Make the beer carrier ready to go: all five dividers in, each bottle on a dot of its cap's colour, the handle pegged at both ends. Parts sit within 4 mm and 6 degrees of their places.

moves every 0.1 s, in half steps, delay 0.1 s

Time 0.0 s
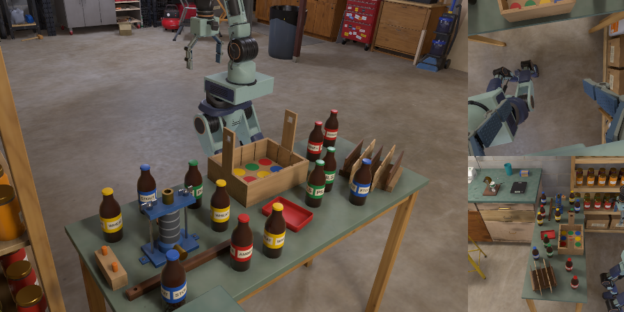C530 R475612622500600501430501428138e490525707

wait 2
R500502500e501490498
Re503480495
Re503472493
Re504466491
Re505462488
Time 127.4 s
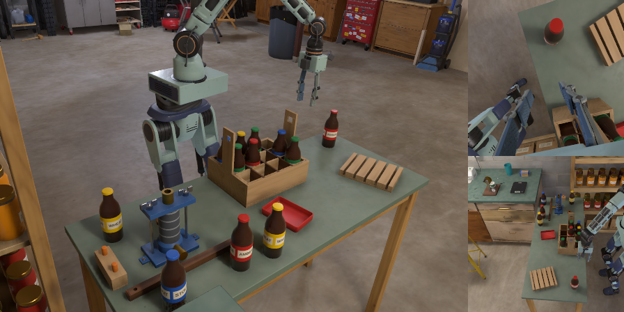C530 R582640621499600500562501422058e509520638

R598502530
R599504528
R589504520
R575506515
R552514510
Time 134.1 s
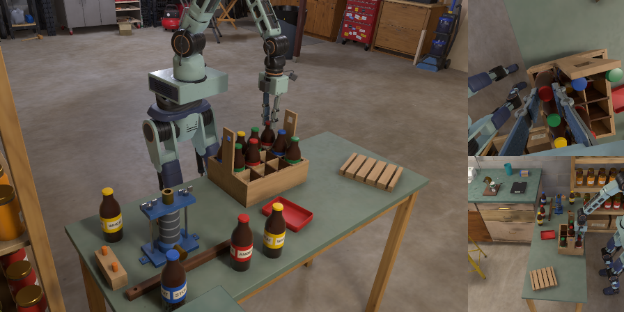C530 R539650581500600500562500422028e497515622

hold
hold
R498506500500500500530
hold
hold
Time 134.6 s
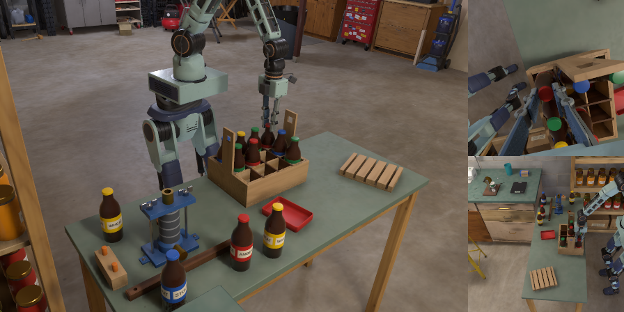C530 R539652581500600500562500422032e498516621

R500500500
hold
hold
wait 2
R500480500
R500458500
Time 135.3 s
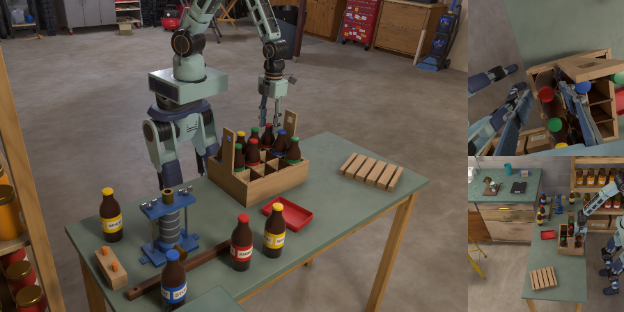C530 R539653581500600500562500422058e498516621

R500436500
R500422500
R500414500
R500416500
R500426500500500502500
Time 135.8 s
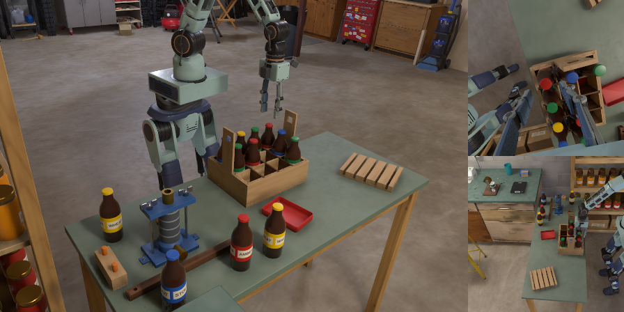C530 R539635581501600500562499422058e487510627

R500446500
R500470500
R500492500
hold
hold
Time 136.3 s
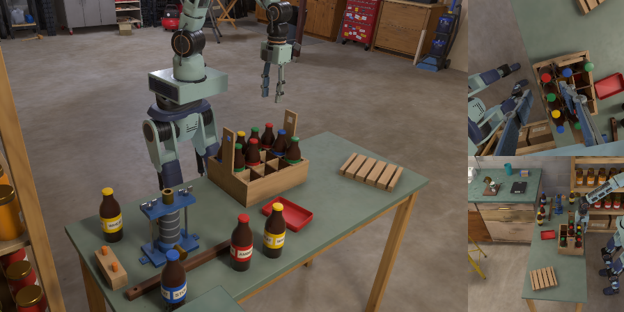C530 R539622581500600500562500422058e481508630

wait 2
B501499500
B502496500
B505491500
B507487500
B510482500
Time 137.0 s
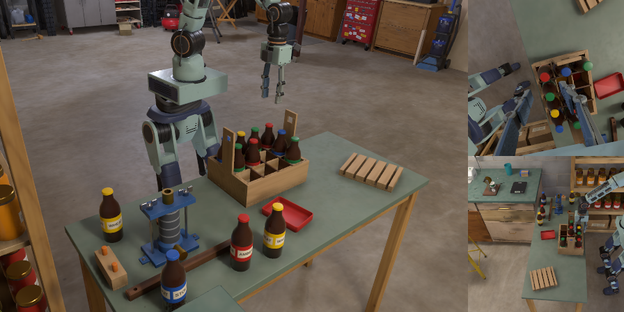C530 R538623579500600500562500422058e481508628

B512478500
B514474500
B516471500
B517468500
B518466500
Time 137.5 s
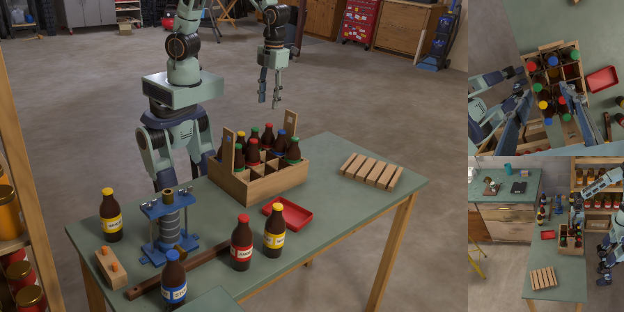C530 R535623567500600500562500422058e477508614

B519465500
B520464500
B520463501
B520463501
B519464500
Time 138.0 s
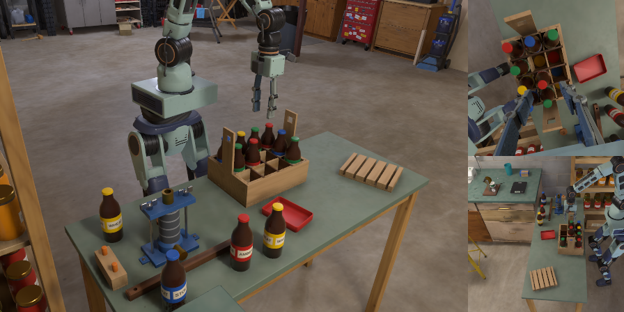C530 R529623544500600500562500422058e471508592

B519465500
B518467500
B517470500
B515473500
B513476500
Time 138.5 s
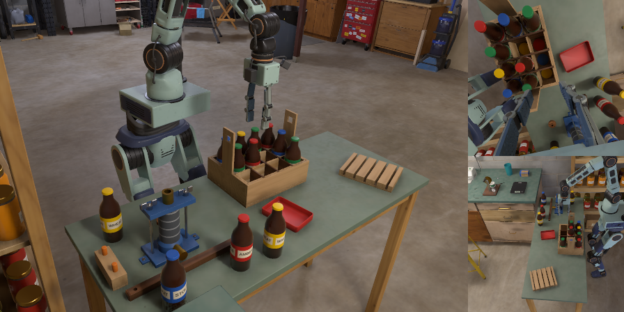C530 R523623523500600500562500422058e465508572

B511479500
B509484500
B506488500
B504493500
hold
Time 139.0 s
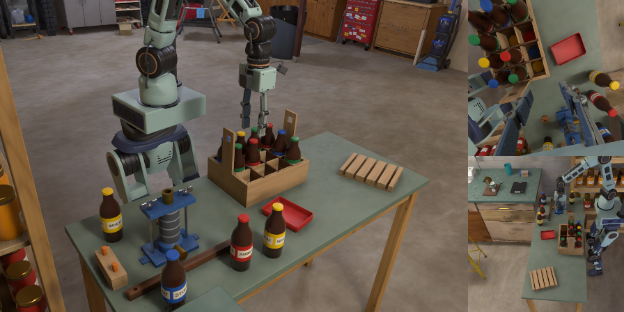C530 R520623511500600500562500422058e462508560

hold
hold
hold
hold
hold
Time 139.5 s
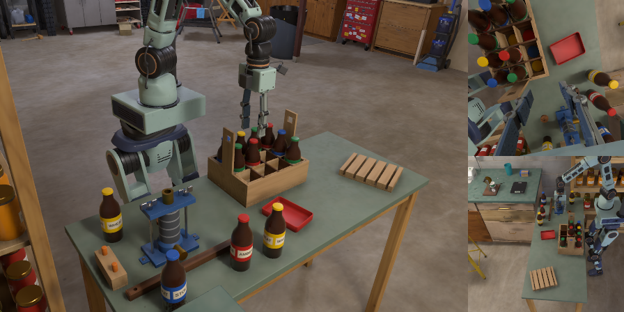C530 R520623511500600500562500422058e462508560

R501486498
R502476491
R507486476
R515502457
R522518437
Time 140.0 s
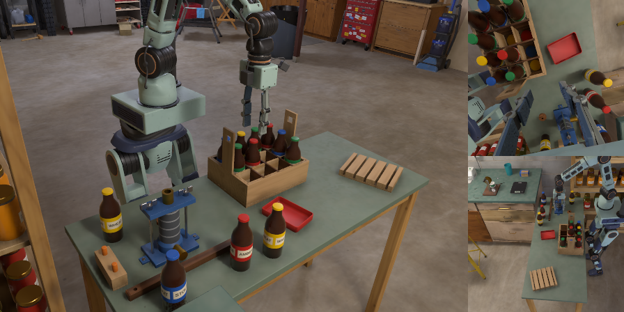C530 R521620507500600500562500422058e462508559

R527526422
R529532415
R529536413
R529538413
R528538411
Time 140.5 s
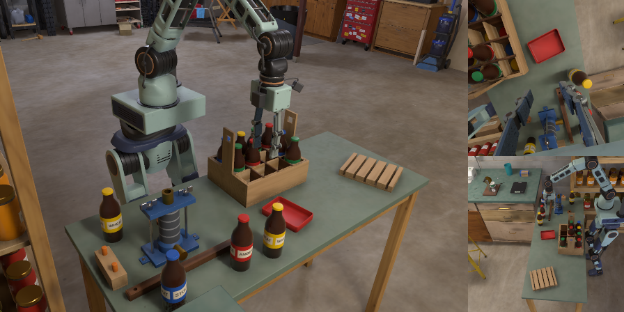C530 R528628485499600501562501422058e477516546

R530538411
R529540413
R527538422
R523536433
R516534455
